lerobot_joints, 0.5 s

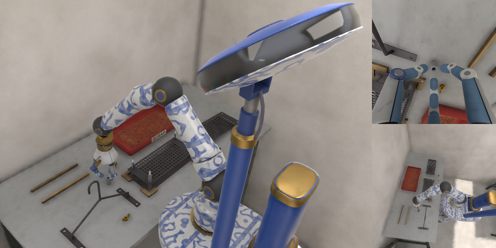R joints 3 39 19 101 -17 43 33, 526 87 60, 0 0 -100, 99 -15 0, 29, tips 0 -23 146, 20 12 147, -20 11 146. Torso joints 526. Base. Camera -316 699 1130, 48 -63 -61, -76 -64 7
{"j1.pos": 3.4, "j2.pos": 39.0, "j3.pos": 18.6, "j4.pos": 101.3, "j5.pos": -17.4, "j6.pos": 42.6, "j7.pos": 33.1, "grip.pos": 21, "thumb_x.pos": 0.0, "thumb_y.pos": -22.7, "thumb_z.pos": 146.2, "index_x.pos": 19.6, "index_y.pos": 11.6, "index_z.pos": 146.6, "middle_x.pos": -19.7, "middle_y.pos": 11.4, "middle_z.pos": 146.3, "t1.pos": 526.2, "forward.pos": 0.0, "left.pos": 0.0, "turn_left.pos": 0.0}

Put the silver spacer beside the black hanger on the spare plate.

{"j1.pos": 2.0, "j2.pos": 43.4, "j3.pos": 16.6, "j4.pos": 101.5, "j5.pos": -18.8, "j6.pos": 37.8, "j7.pos": 34.2, "grip.pos": 13, "thumb_x.pos": 0.0, "thumb_y.pos": -18.3, "thumb_z.pos": 145.6, "index_x.pos": 15.5, "index_y.pos": 9.0, "index_z.pos": 145.1, "middle_x.pos": -15.5, "middle_y.pos": 9.3, "middle_z.pos": 145.3, "t1.pos": 526.3, "forward.pos": 0.0, "left.pos": -0.2, "turn_left.pos": 0.0}
